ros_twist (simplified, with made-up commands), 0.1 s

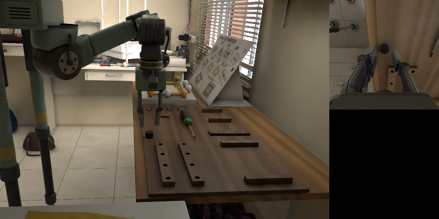R 510 -118 67, 1 0 -100, 100 6 1, 34. Base. Camera 493 -881 366, 7 94 -33, 100 -6 5

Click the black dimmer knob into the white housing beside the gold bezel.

twist: {linear: {x: 0.003, y: 0.001, z: -0.082}, angular: {x: 0.00, y: 0.00, z: 0.00}}
gripper: {position: 0.034}
cmd_vel: {linear: {x: 0.000, y: 0.000}, angular: {z: 0.00}}
